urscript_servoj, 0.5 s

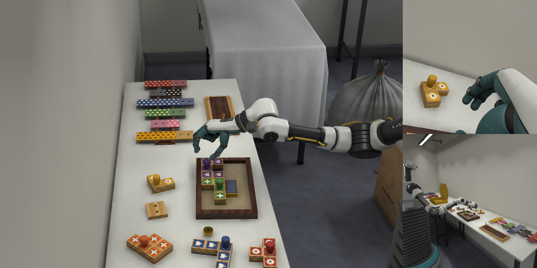R joints 21 44 92 26 -48 34, 599 -509 105, 44 4 -90, 83 -42 38, 36, tips 15 21 124, 24 72 125, 6 72 125, -10 41 66, -22 39 60. Torso joints 270. Base. Camera 836 897 1034, -14 -84 -52, -99 16 -1
servoj([0.3692, 0.7643, 1.5993, 0.4504, -0.8400, 0.6003])
rq_move(159)
set_thumb([0.015, 0.021, 0.124])
set_index([0.024, 0.072, 0.125])
set_middle([0.006, 0.072, 0.125])
set_ring([-0.010, 0.041, 0.066])
set_little([-0.022, 0.039, 0.060])
set_torso([0.270])
set_base([0.000, 0.000, 0.0000])

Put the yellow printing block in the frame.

servoj([0.4393, 0.5532, 1.6106, 0.0751, -0.9251, 0.3373])
set_thumb([0.015, 0.020, 0.124])
set_index([0.024, 0.073, 0.125])
set_middle([0.006, 0.073, 0.125])
set_little([-0.021, 0.039, 0.059])
set_base([0.000, 0.000, 0.0001])
